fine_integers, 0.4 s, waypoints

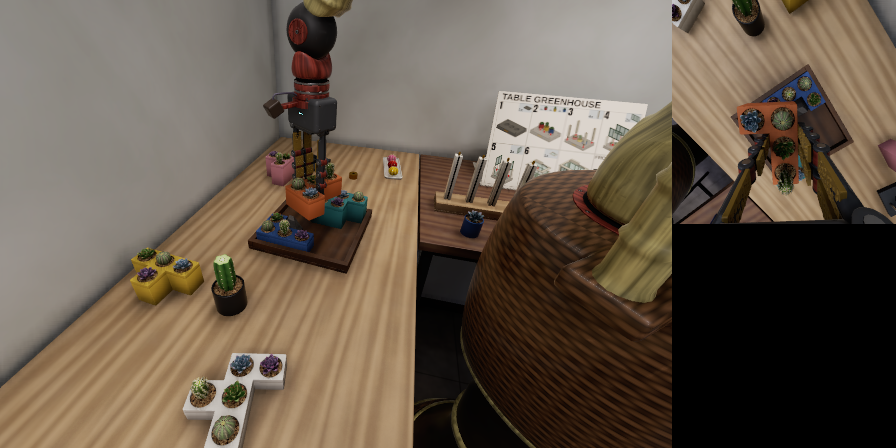R 456 326 152, -1 1 -100, 96 29 -1, 40. Base. Camera -100 534 464, 74 -36 -57, -41 -91 4
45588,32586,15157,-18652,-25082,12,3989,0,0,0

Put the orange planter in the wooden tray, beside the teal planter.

52228,30521,15336,-24802,-19063,-73,2824,15,6,0
